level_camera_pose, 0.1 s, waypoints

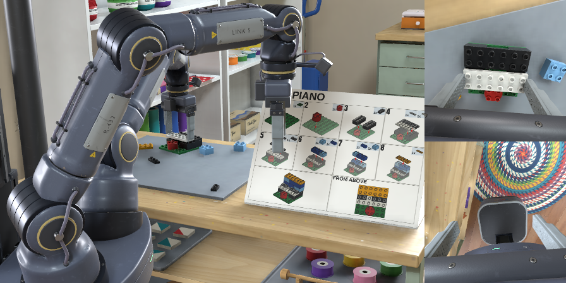R 119 385 1331, 0 100 0, -13 0 -99, 110. L -118 582 2101, 0 100 0, 71 0 -71, 88. Base. Camera 642, -1 28 96, 100 3 0
R530596583500600500487500401110 L471646775500600500571500429088 B500500500

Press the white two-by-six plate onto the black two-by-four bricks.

L471647776500600500571500429079 B500500499
